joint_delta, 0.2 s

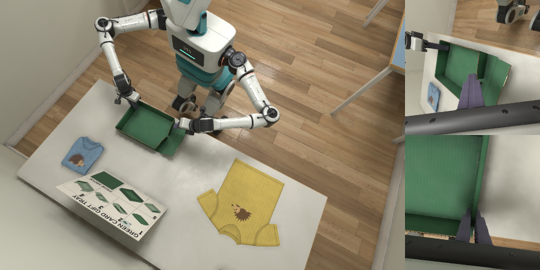R joints 97 36 -106 98 -86 77 51, 471 -164 27, 0 0 -100, 16 -99 0, 9. L joints 75 66 -71 111 -68 64 -108, 448 155 139, 12 -65 -75, -49 62 -61, 0. Torso joints 281. Base. Camera 748 524 1196, -30 -20 -93, -60 80 3

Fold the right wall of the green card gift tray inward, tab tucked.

R500499499500499501501492 L473565523509536520351500 B500500500
